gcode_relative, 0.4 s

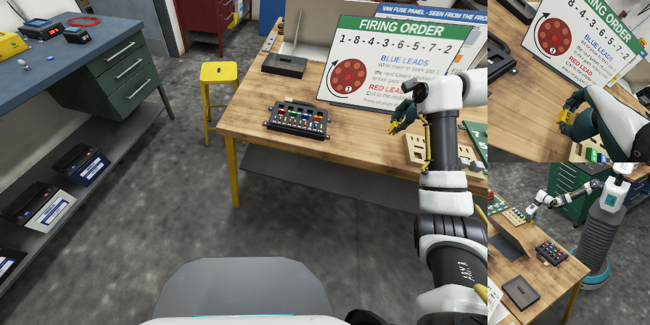R 552 -507 108, 0 1 -100, 94 -35 0, 23, tips 15 28 124, 24 66 125, 6 67 125, -10 43 56, -22 42 51. Base. Camera 102 -6 531, 59 0 -81, -1 -100 0

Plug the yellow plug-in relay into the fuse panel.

G91 G1 X49.8 Y80.3 Z8.7 A-0.1 B0.0 C0.8 S8.8
